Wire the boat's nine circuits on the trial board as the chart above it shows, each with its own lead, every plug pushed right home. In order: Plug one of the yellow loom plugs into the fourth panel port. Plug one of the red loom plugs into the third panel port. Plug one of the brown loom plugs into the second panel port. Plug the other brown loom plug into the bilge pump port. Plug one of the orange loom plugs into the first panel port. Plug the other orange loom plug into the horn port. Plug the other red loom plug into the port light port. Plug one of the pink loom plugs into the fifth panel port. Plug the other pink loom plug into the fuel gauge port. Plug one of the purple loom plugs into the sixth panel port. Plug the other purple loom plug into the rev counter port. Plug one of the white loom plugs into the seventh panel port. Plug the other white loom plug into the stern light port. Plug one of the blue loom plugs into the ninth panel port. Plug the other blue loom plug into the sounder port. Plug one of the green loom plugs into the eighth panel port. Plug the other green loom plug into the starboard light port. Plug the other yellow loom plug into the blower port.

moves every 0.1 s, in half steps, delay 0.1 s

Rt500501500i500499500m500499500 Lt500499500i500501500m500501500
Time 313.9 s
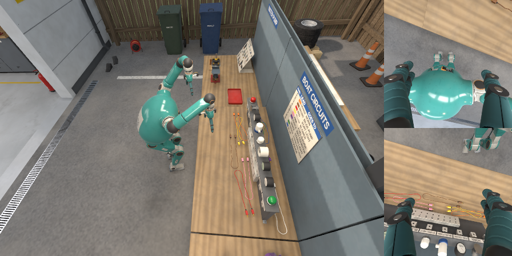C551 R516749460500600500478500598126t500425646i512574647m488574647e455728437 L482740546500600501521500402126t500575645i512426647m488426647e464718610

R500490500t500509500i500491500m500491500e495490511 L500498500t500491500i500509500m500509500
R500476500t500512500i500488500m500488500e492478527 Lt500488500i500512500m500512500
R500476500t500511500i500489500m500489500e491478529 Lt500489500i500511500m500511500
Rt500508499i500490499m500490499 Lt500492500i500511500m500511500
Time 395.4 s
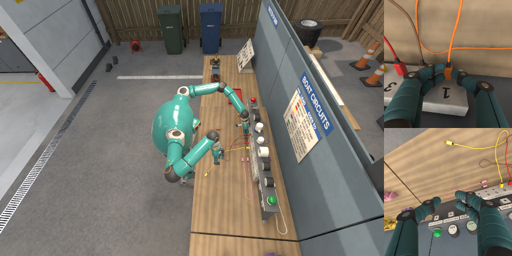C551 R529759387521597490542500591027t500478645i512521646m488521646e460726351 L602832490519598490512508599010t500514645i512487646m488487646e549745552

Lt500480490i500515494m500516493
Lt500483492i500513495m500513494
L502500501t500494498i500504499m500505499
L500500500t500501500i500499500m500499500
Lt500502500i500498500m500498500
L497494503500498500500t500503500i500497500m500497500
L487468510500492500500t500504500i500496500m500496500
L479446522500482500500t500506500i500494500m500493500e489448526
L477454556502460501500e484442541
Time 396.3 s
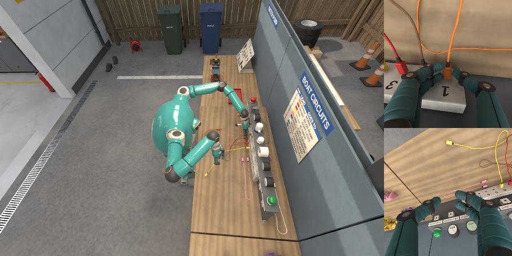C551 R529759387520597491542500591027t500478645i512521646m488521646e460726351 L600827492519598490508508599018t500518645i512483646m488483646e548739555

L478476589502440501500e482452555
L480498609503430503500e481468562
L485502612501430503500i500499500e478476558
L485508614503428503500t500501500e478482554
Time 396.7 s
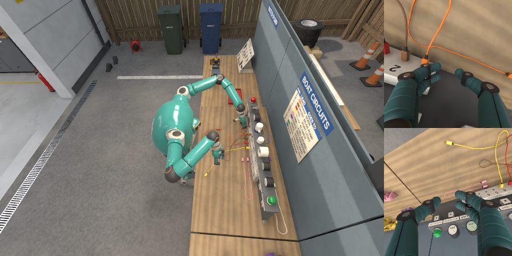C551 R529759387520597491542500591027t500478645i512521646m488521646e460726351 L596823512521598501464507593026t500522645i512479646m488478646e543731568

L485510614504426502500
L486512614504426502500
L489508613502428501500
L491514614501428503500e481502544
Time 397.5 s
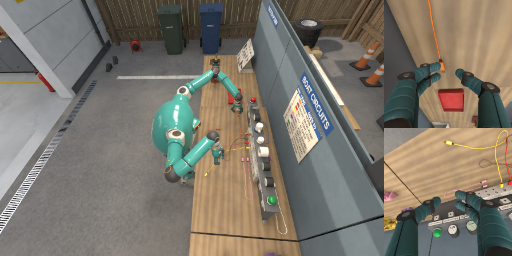C551 R529759387521597490542500591027t500478645i512521646m488521646e460726351 L594829557508598519402504519028t500523645i512478646m488478646e538733582

L532528506502488501500
L521514498
hold
L501500498
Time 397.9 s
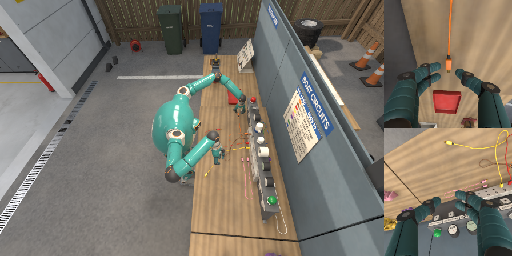C551 R529759387520597490542500591027t500478645i512521646m488521646e460726351 L599834559505598521401503510028t500523645i512478646m488478646e540738579

hold
L500504500t500497500i500502500m500502500
L498518504498496499500t500494499i500504499m500505499
L499536508499492497500t500498500i500502500m500502500
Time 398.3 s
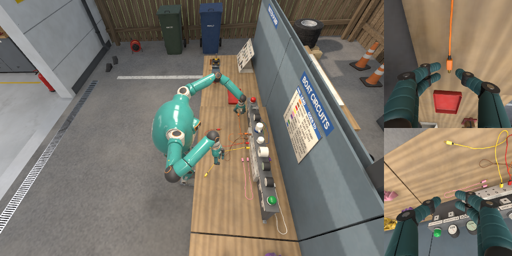C551 R529759387521597490542500591027t500478645i512521646m488521646e460726351 L599835558506598521401504510025t500522645i512479646m488479646e541739579

L499540508t500492498i500506499m500507499
L500534504500498500500t500501501i500500501m500499501
L501526503500498500500t500502501i500499501
L500520500
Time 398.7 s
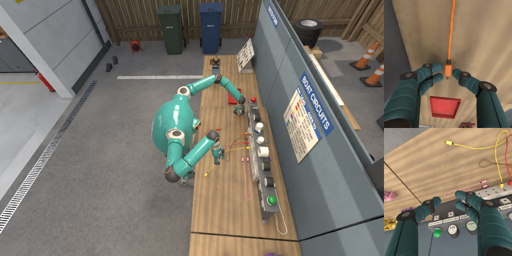C551 R529759387520597490542500591027t500478645i512521646m488521646e460726351 L599843560505598520400504506018t500517645i512483646m488483646e542744579

L500512500m500499500
hold
Lt500502501i500497501
L498510499
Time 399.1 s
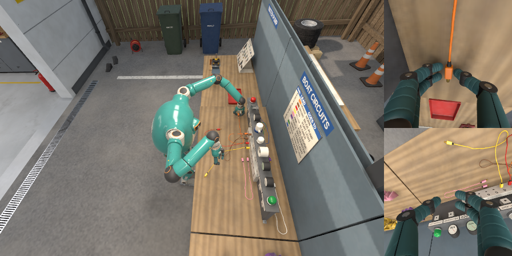C551 R529759387521597491542500591027t500478645i512521646m488521646e460726351 L599843560506598520400505505020t500519645i512482646m488481647e542744579

Lt500498501i500502501m500504500
L499506497t500497501i500503501m500505500
L498504495t500496501m500505500
L498506495t500495500i500505500m500505500
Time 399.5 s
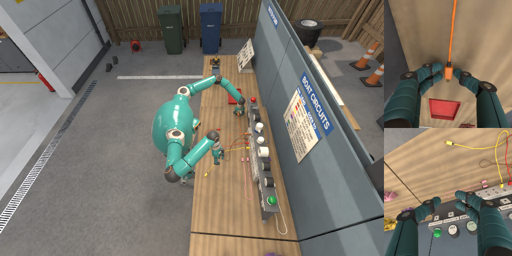C551 R529759387520597491542500591027t500478645i512521646m488521646e460726351 L599843560506598520400505505017t500518646i512483647m488484647e542744579

L499508497t500494500i500505500m500505500
Lt500499500i500505500m500501500
L498510499t500498499i500501500m500502499
L498510499t500487495i500508497m500510496
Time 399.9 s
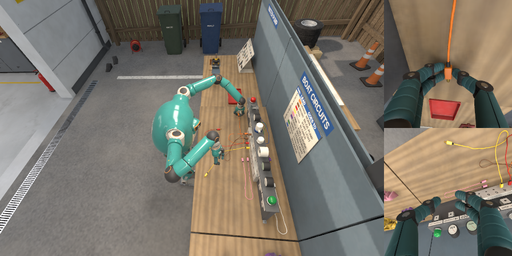C551 R529759387521597491542500591027t500478645i512521646m488521646e460726351 L599843559506598520400505505012t500516646i512486647m488486647e542744578

L498502499500502500500t500477488i500516493m500518492e502494496
L495476496500512500500t500470483i500522490m500523489e497476503
L493444490500526500500t500472484e486458516
L492426474498544499500t500478488i500518492m500519491e480448520
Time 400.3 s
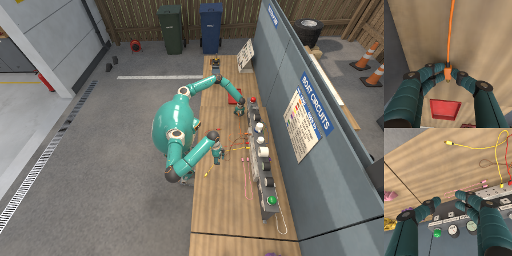C551 R529759387520597490542500591027t500478645i512521646m488521646e460726351 L599840559507598520401505512009t500513645i512486646m488487647e540739580

L485434460498560499500t500481491i500516494m500517493
L483440451499568497500t500480490i500517493m500518492
L482446448498570499500t500477488i500519492m500520491
L482448446498572499500t500474486i500521490m500522489e484470511
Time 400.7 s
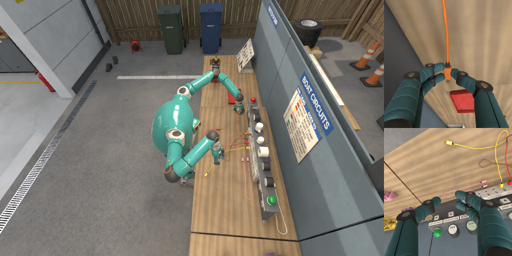C551 R529759387521597490542500591027t500478645i512521646m488521646e460726351 L596826550516598514416507553009t500513645i512486646m488487647e536730584

L482450446498572499500t500473485i500522490m500523489e485472509
L482452448498570499500e485476509
L482452446498572499500
L485450445499572497500
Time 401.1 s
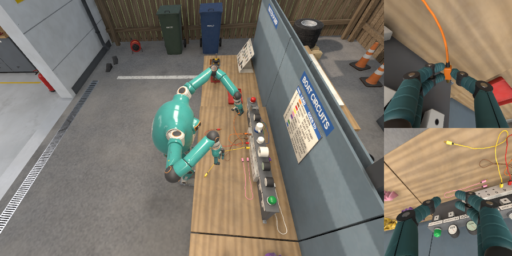C551 R529759387521597490542500591027t500478645i512521646m488521646e460726351 L592815538522598502455508589008t500513645i512486646m488487646e532724586

L488454449498572499500
L497458453498568499500
L507468459498556499500
L521482472500538500500t500478489i500518492m500519491
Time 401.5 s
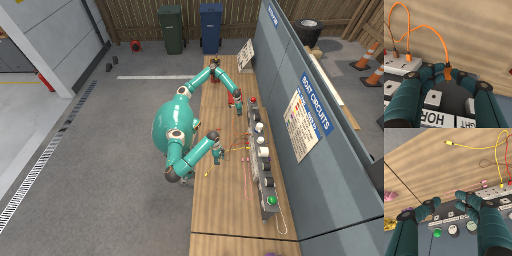C551 R529759387520597490542500591027t500478645i512521646m488521646e460726351 L591805527521597490505509599008t500513645i512486646m488487646e532724586

L532496488500522500500t500481491i500516493m500517493e515506481
L524502495
hold
hold
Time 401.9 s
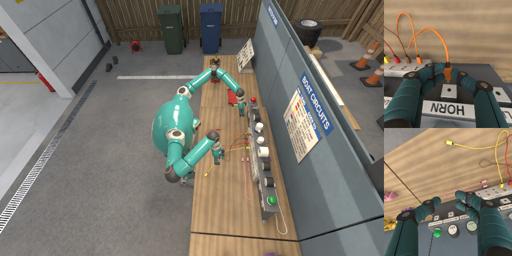C551 R529759387520597490542500591027t500478645i512521646m488521646e460726351 L596804524519597487519509598009t500513645i512486646m488487647e534725584

L499500502
hold
hold
L502502501
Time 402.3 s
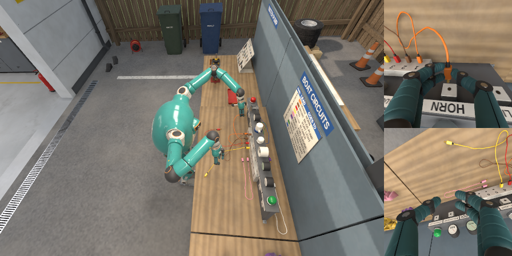C551 R529759387521597490542500591027t500478645i512521646m488521646e460726351 L596803524519597487519509598009t500513645i512486646m488487647e534725584

hold
hold
hold
L506500501501496503500
L516498498501494503500
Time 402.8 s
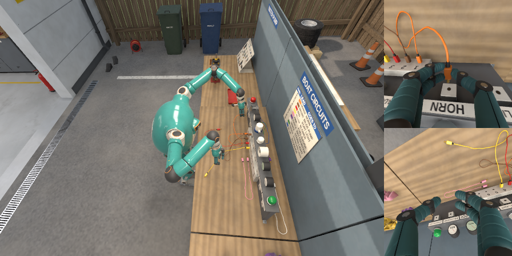C551 R529759387520597490542500591027t500478645i512521646m488521646e460726351 L596804524519597488519509598009t500513645i512486646m488487647e535725583

L523498497499494502500
L526500496
L525502498
L522500499
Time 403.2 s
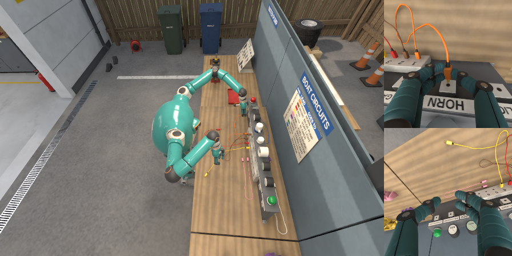C551 R529759387520597490542500591027t500478645i512521646m488521646e460726351 L601804523518598488515509598009t500513645i512486646m488487647e537727580

L526500496
L537500497501500498500t500478489i500518492m500519491
L538502497t500476487i500520490m500521490
L538502497t500472484i500522490m500523489
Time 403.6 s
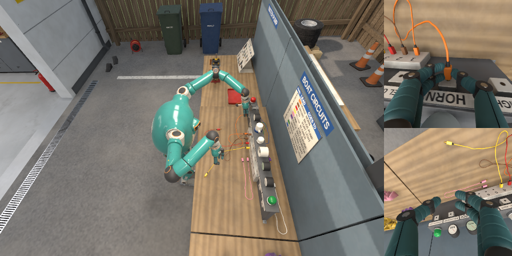C551 R528759387521597490542500591027t500478645i512521646m488521646e460726351 L605803523517598489515509598009t500513645i512486646m488488646e539729577

L532504497
L529504498t500473484i500521490
L518502499
L506502501e493488506
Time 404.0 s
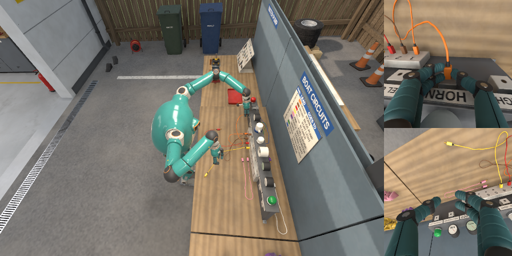C551 R528759387521597490542500591027t500478645i512521646m488521646e460726351 L605803523516598489515509598008t500513645i512487646m488488646e539729577

L500502500
L496502500
L501504498
L507504499
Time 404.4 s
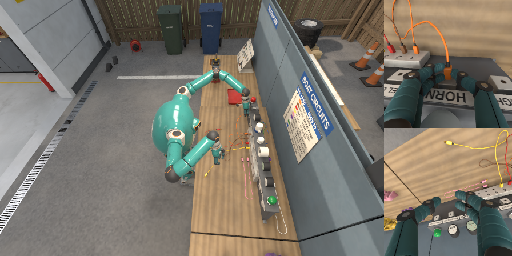C551 R529759387520597490542500591027t500478645i512521646m488521646e460726351 L605803523518598488515509598008t500513645i512487646m488488646e539728578

L507502499
hold
hold
L504502500t500479489i500516493m500517492
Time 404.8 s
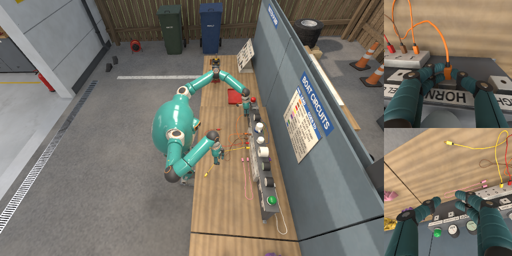C551 R529759387521597490542500591027t500478645i512521646m488521646e460726351 L605803523518598488515509598009t500513645i512486646m488487646e539728577

L503502499t500493497i500506498m500506498
Lt500501500i500499500m500499500
L499494502t500502500i500498500m500498500
L484466506t500503500i500497500m500497500
L465438511t500503500i500496500m500496500
L429434512t500507500i500494500m500493500e456454546
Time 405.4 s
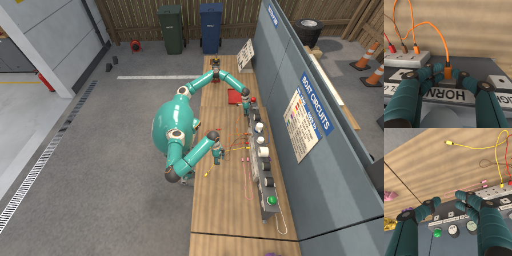C551 R529759387520597491542500591027t500478645i512521646m488521646e460726351 L603798524518598488515509598015t500516645i512484646m488485646e536724581

L399450514e444454558
L398468514e448468553
L415482510e459484543
L452490505e474488524
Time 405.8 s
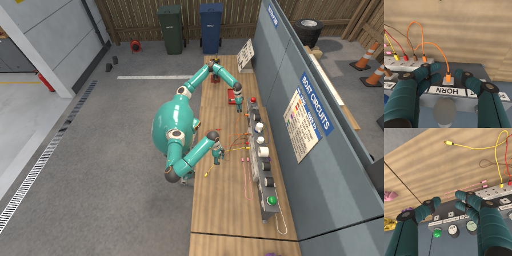C551 R529759387520597491542500591027t500478645i512521646m488521646e460726351 L583789527519598489515509598027t500522645i512478646m488479647e524717592

L484498502
hold
hold
hold
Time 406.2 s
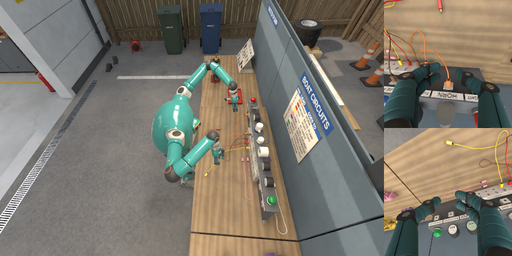C551 R529759387520597491542500591027t500478645i512521646m488521646e460726351 L579788527518598489515509598027t500523645i512478646m488478647e523716593

B500498500
B500493500
B499487499
B499481499
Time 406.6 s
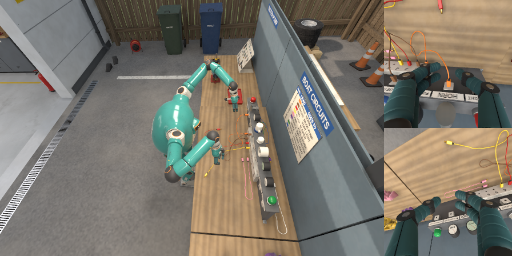C551 R529759386520597490542500591027t500478645i512521646m488521646e460726349 L579788526518598488515509598027t500523645i512478646m488478647e523716590

B499477499
B498473499
B498470499
B498467499
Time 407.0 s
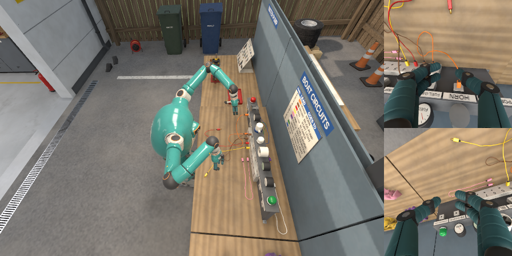C551 R527759375520597490542500591027t500478645i512521646m488521646e457726337 L578788514518598488515509598027t500523645i512478646m488478647e522716578

B498465499
B498464498
B498464498
B498464499
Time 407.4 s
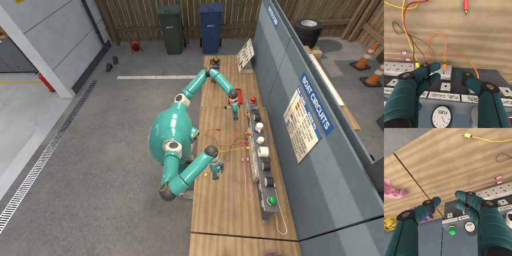C551 R524759359520597490543500590027t500478645i512521646m488521646e454726322 L575788498518598488516509598027t500523645i512478646m488478647e520716563

B498465499
B498467499
B499470498
B499474499
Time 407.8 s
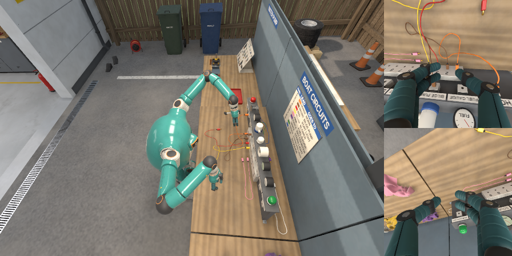C551 R521759344520597490543500590027t500478645i512521646m488521646e452726308 L573788483518598488516509598027t500523645i512478646m488478647e518716548

B499478499
B499483499
B499488499
B499493500
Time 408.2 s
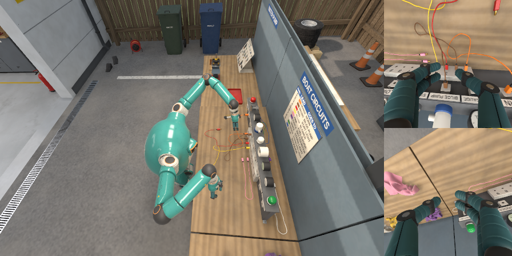C551 R520759335520597490543500590027t500478645i512521646m488521646e450726300 L572788474518598488517509598027t500523645i512478646m488478647e517716540

hold
hold
hold
hold
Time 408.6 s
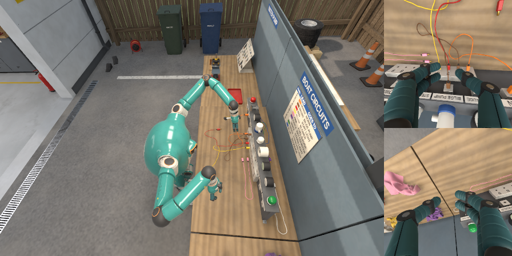C551 R519759334520597490543500590027t500478645i512521646m488521646e450726299 L572788473518598488516509598027t500523645i512478646m488478647e517716540

hold
L482518525500498500500
L464542552503496499500
L450564574503492499500
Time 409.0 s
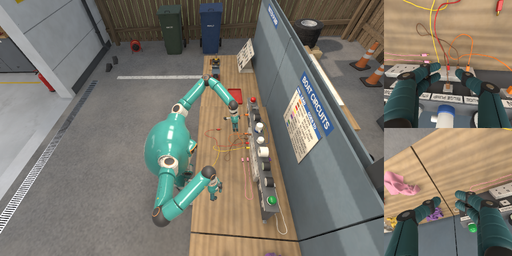C551 R520759334520597490543500590027t500478645i512521646m488521646e450726299 L569790477518598489515508598027t500523645i512478646m488478647e514718544

L440576585503492499500
L439582589503492499500
L438586591503492499500
L439586589502492501500
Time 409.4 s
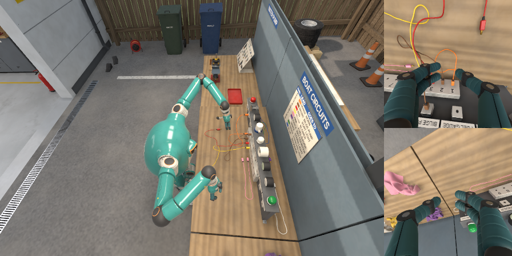C551 R519759334520597490543500590027t500478645i512521646m488521646e450726299 L557807495520598492510506599027t500523645i512478646m488478647e501726558

L440584585502492501500
L448580573503494499500
L458574560503494499500
L474564534e493510506
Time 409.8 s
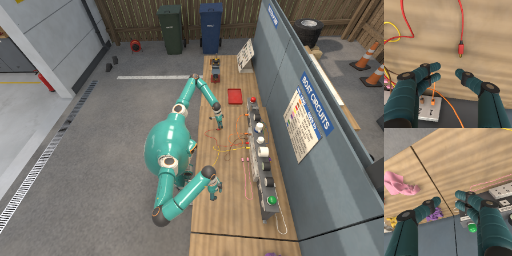C551 R519759334520597490543500590027t500478645i512521646m488521646e450726299 L545825512521598494505505600027t500523645i512478646m488478647e489732566

L489552515502498501500
L498528504
L500510500
hold
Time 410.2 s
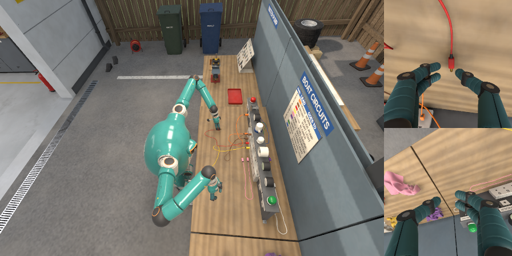C551 R520759334520597490543500590027t500478645i512521646m488521646e450726299 L542834515520598495503504600027t500523645i512478646m488478647e491733565

L500500500
L499504502t500498500i500502500m500502500
L502520505500494500500t500494499i500504499m500505499
L505534509500488500500t500498500i500502500m500502500
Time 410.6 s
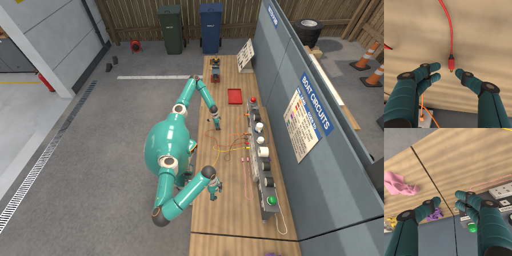C551 R519759334520597490543500590027t500478645i512521646m488521646e450726299 L542835515521598495503504600025t500522645i512479646m488479647e492733565

L506538507500488500500t500493498i500506499m500506498
L503534503500492500500t500502501i500500501m500499501
L499528502m500499501
L499520502
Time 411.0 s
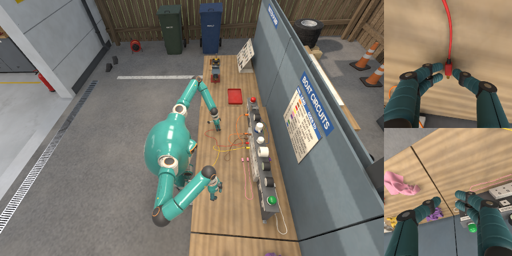C551 R519759334520597490543500590027t500478645i512521646m488521646e450726299 L543843516521598497496504600019t500518645i512482646m488482646e497736564

L499512502m500499500
hold
Li500498501
hold
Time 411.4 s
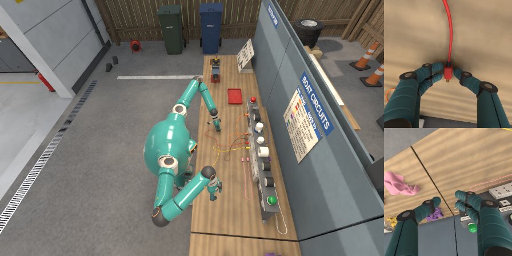C551 R519759334520597490543500590027t500478645i512521646m488521646e450726299 L543844516521598496496505600021t500520645i512482646m488481647e497736563

L499508502t500497501i500502501m500504500
Li500503501m500505500
L497506501t500496501i500504501m500505500
L497508501t500494500i500505500m500505500
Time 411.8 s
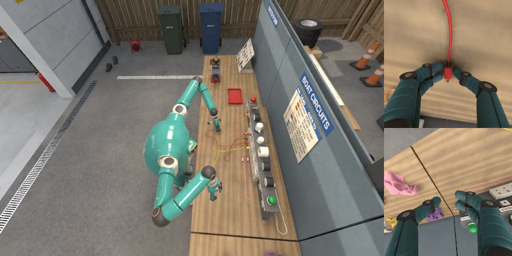C551 R519759334520597490543500590027t500478645i512521646m488521646e450726299 L543843516521598497495504600019t500519646i512482647m488484647e497736564

Lt500494500i500506500m500505500
Lt500494500m500505500
Lt500499500i500506500m500500499
L498508504t500500499i500506499m500500499
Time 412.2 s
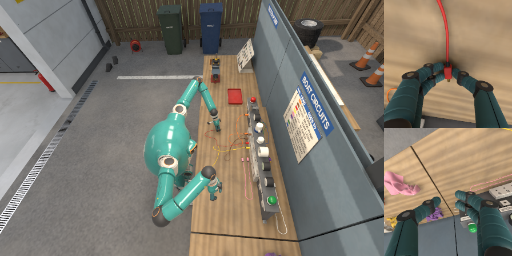C551 R519759334520597490543500590027t500478645i512521646m488521646e450726299 L543843516521598496496505600012t500515647i512484647m488487648e497736564

L498502505t500492497i500505498m500507498
L501474507t500480492i500513495m500516495
L509440510501502498500t500471485i500520491m500523490
L530418520498506499500i500521491m500523489
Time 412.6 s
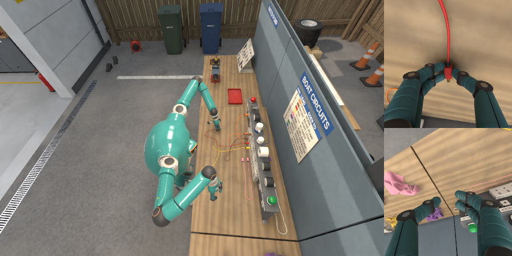C551 R520759334520597490543500590027t500478645i512521646m488521646e450726299 L543839517521598496496505600009t500513646i512486647m488487647e492734565

L552412536498508499500t500479489i500516493m500519491
L570410549500510500500t500477487i500518492m500521490
L577412554499512502500t500479489i500516493m500519491
L579414555497512501500
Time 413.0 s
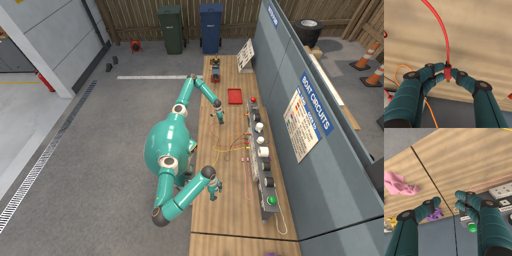C551 R519759334520597490543500590027t500478645i512521646m488521646e450726299 L555820526521598495502505600009t500513646i512486647m488487647e486730567

L578416556498510499500
L580420557498510499500
L583428559498512499500
L591458562500512500500
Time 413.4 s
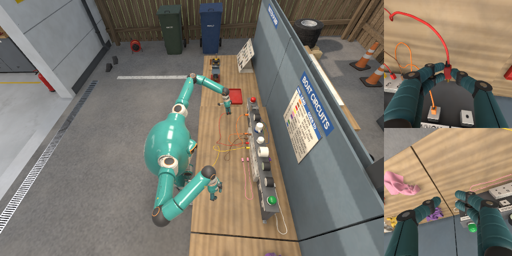C551 R519759334520597490543500590027t500478645i512521646m488521646e450726299 L572802538520597490510508599009t500513646i512486647m488487647e491729564

L594490564500512500500t500478489i500517493m500520491
L588516554500510500500
L577530539501506498500t500475486i500519491m500522489e573522458
L562526519501502498500t500473484i500521490m500524488e564520460
